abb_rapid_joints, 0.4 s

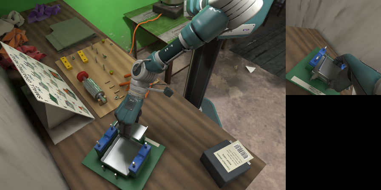R joints 120 -1 131 117 142 43 64, 464 -465 912, 10 -8 -99, 82 -56 13, 33, tips 15 21 124, 23 72 125, 6 66 125, -10 43 56, -22 42 51. Torso joints 667. Base. Camera 837 -439 1556, -64 4 -77, 8 100 -2
MoveAbsJ [119.5,-0.8,130.8,117.1,141.9,42.8,63.7], vmax, fine, tool0;
g_MoveTo 32.9;
Set_thumb [15.1,21.0,123.7];
Set_index [23.4,72.2,124.7];
Set_middle [6.2,65.6,124.8];
Set_ring [-9.7,43.1,55.5];
Set_little [-22.0,42.1,50.8];
Set_torso [667.1];
Set_base [0.0,0.0,0.0];

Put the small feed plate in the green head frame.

MoveAbsJ [118.2,-0.5,131.0,116.6,143.1,43.3,63.3], vmax, fine, tool0;
g_MoveTo 17.9;
Set_thumb [15.1,36.0,120.7];
Set_index [22.6,63.9,123.2];
Set_middle [6.2,58.6,122.8];
Set_ring [-9.8,43.3,55.2];
Set_little [-21.6,42.1,50.8];
Set_base [0.0,-0.1,0.0];
